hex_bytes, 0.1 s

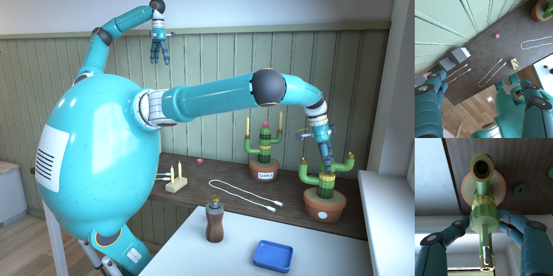R 409 388 931, 28 95 -10, 34 0 94, 44, tips 0 -30 145, 12 31 146, -12 30 146. L -221 63 1421, 0 100 0, 53 0 -85, 126, tips 0 75 145, 12 -74 147, -12 -74 147. Base. Camera 1319, 0 30 95, 100 1 0

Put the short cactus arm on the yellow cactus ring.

80D80182E800800800C45800800800800800800800800800800800800800800800000800800800800800800800800800800800800
